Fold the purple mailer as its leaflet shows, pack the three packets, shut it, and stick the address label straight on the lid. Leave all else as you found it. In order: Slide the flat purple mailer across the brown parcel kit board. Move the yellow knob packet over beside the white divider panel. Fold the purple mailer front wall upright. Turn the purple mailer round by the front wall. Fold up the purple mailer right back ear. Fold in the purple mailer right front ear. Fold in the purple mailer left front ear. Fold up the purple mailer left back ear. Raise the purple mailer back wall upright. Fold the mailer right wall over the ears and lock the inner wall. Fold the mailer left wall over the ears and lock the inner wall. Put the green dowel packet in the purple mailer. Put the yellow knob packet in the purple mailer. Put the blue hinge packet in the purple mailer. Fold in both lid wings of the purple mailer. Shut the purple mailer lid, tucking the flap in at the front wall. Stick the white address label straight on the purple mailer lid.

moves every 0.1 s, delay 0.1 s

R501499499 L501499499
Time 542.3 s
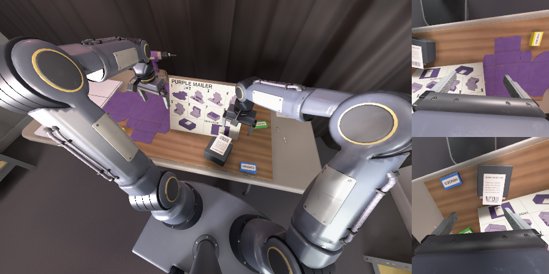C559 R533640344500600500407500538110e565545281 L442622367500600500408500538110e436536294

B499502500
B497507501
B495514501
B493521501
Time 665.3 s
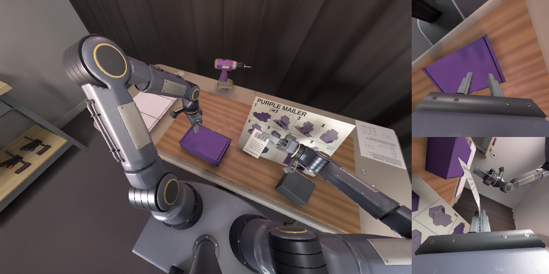C559 R557633338417499555473413458000e638608238 L482656355504600493447508584036e443543315

R443502520500498500500 L475497481503472503500
R439504513 L478497483502476503500
R438505511500499500500 L483497487502482502500
R436506510500498500500 L491499492501490501500
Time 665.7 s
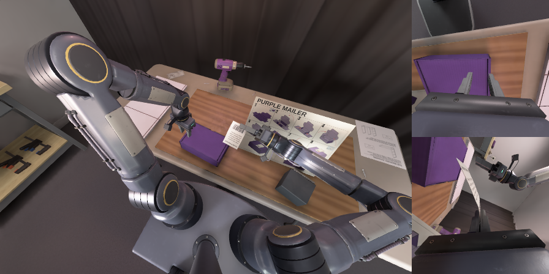C559 R534634347415500553474413457000e634618259 L472654347501600499418502557036e440538304

R438507510 L497500497
R441509509500499500500
R445513508500499500500
R462523506500499499500
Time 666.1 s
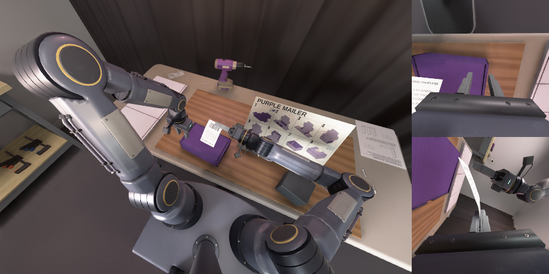C559 R506638351414500550475413457000e622634278 L470654345500600500413500549036e440537302

R479530503
R492521500
R498507499
hold
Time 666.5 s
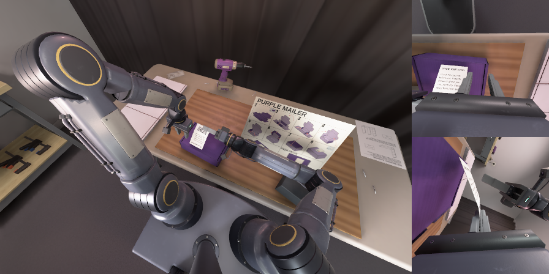C559 R495648353413500549475414456000e613646283 L470654345500600500413500549036e440537302

hold
hold
hold
R502499500
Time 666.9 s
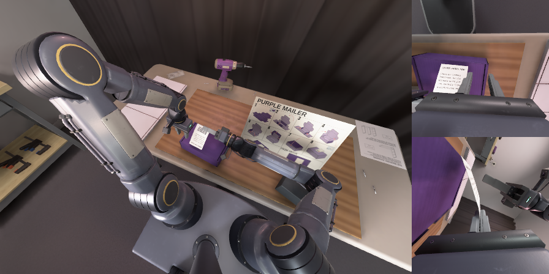C559 R495648353413500549475414456000e613646283 L470654345501600500413500549036e440537302

hold
hold
R500500499
hold
R500500499
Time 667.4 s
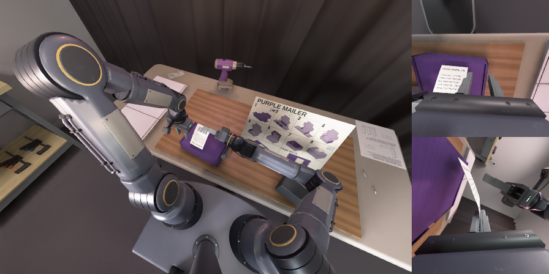C559 R495648353413500549475414456000e613645283 L470654345500600500413500549036e440537302

R502504501
R503509504 L502500499
R503510503 L513503495
R501508500 L525508490
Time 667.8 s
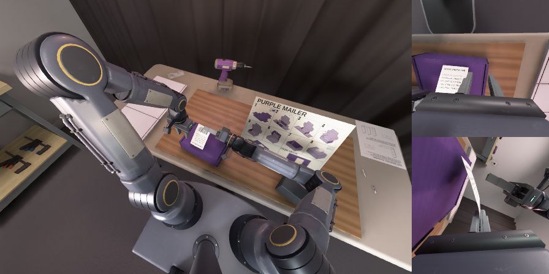C559 R496651354413500549475414456000e613646283 L471655345501600500413500549036e440537302

R501507500 L536514485
R501506501 L540519485
R501504501 L530524490e523511528
R501502500 L515525497e518513526
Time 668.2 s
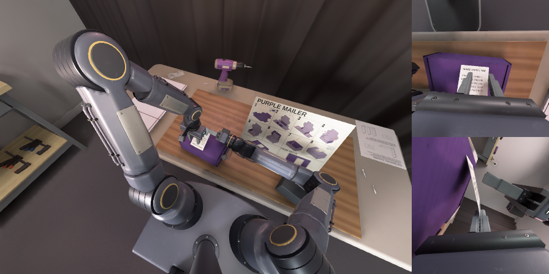C559 R496654355413500549475414456000e612648282 L486662340500600500413500549036e448539310

R499501499 L505520499e513510519
L501513499e508507511
R500499500 L498509497
R501496501500501503500
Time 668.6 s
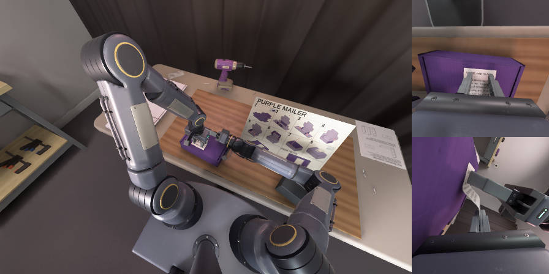C559 R496655355413503549473414456000e612646283 L489668341502600501413501549036e453543317

hold
hold
R501496501500501503510
hold
hold
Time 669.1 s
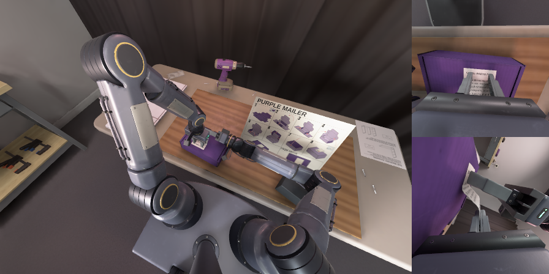C559 R496655355413503549473414457000e612646283 L489668341502600501413501549036e453543317

hold
hold
hold
R505497501 L499503498500500501500
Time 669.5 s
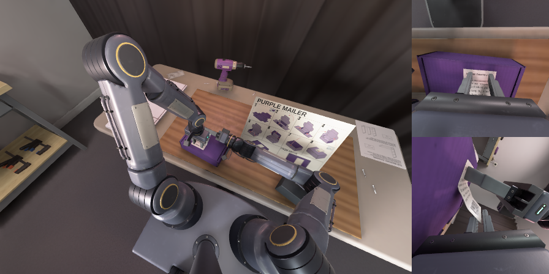C559 R496655355413501549475413457010e612647283 L488669340501600500413501549036e453543318

R515494504
R525491505
R531487504
R538482504 L499499500
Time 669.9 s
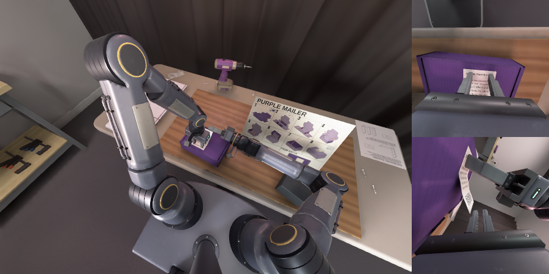C559 R504652357413500549475413457010e615643281 L488669340500600500413500549036e454543318

R549477504 L500492503
R543480503 L506489512
R520489501 L513493523
R503497500 L513502524
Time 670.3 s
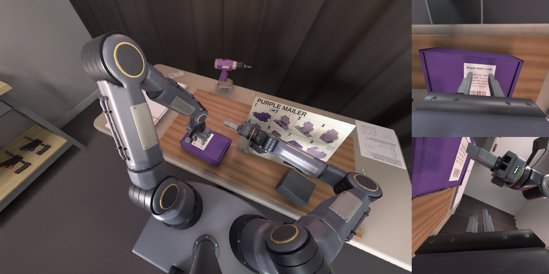C559 R522644359413501549475413457010e625628275 L490666344500600500413500549036e453543317

L508509514
L503510505
L500507501
L500499501
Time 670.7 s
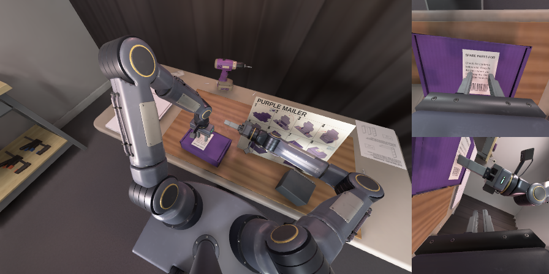C559 R522644359413501549475413457010e626627275 L493669350500600500413500549036e456547323

L502492503
L507488511
L513491522
L513500523
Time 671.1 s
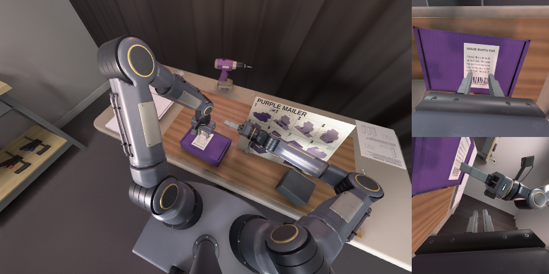C559 R522644359413500549475413457010e626627275 L496666354500600500413500549036e456546322

L508510514
L503512504
L500508500
L500503500
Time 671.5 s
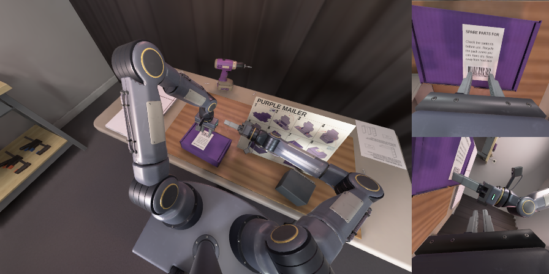C559 R522644359413501549475413457010e626627274 L499670359500600500413500549036e459551327

hold
hold
hold
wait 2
R500489500501500500525 L498486498
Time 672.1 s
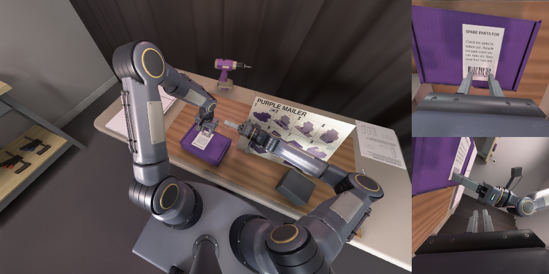C559 R522644359413500549475413457010e626627275 L499670359500600500413500549036e460551328

R500478500501500500540 L494469497500500499508
R499473498500500500540e502477502 L483458494
R499475498500500500540 L471455492500500500518
R499485499500500500536 L464457491
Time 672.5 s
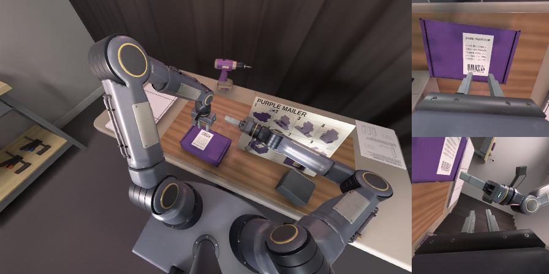C559 R522635359413500549475413457032e626622275 L493656357500600500413501549037e453545320

R499495499 L462460491500500500517
L465465491
L470471492
L483484495
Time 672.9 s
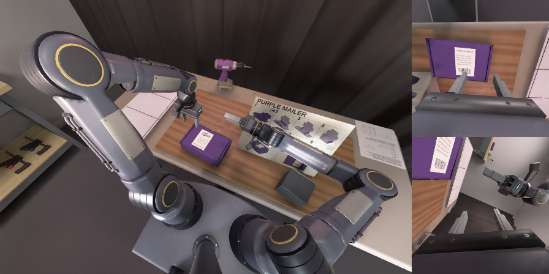C559 R522633359413500549475413457060e627618275 L478640354501600500413501549060e441537303

hold
hold
hold
hold
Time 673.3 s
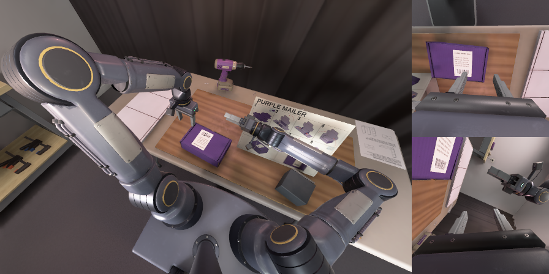C559 R522633359413500549475413457060e627618275 L476637353500600500413500549060e439536298

hold
R500499499
hold
L499499500
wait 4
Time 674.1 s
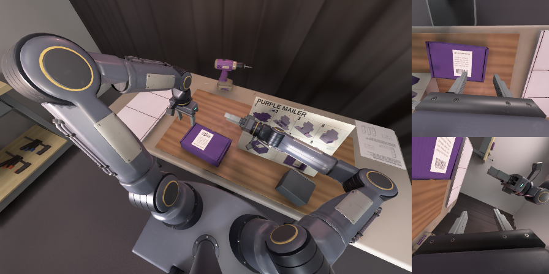C559 R522633359413500549475413457060e627618275 L475637354500600500413500549060e439536298

hold
hold
hold
hold
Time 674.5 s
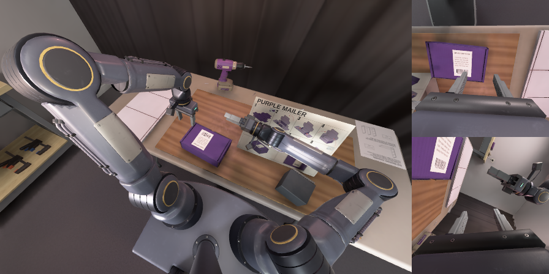C559 R522633359413500549475413457060e627618275 L475637354500600500413500549060e439536298

hold
hold
hold
hold
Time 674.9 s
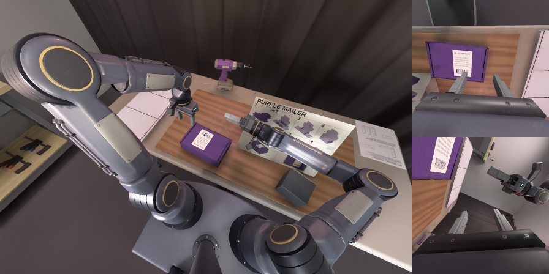C559 R522633359413500549475413457060e627618275 L475637354500600500413500549060e439536298

done
